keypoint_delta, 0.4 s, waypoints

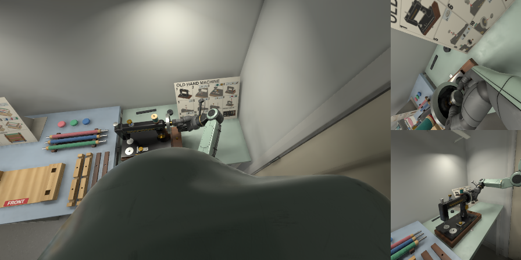R -135 777 449, -99 1 -14, -4 95 32, 28, tips 21 23 129, 23 88 130, 8 53 83, -13 50 74. Base. Camera 981, 0 89 46, 100 0 0

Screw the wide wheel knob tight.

R500500497500504502500496499t501501500i500500500m500500506r500498505 B500500500
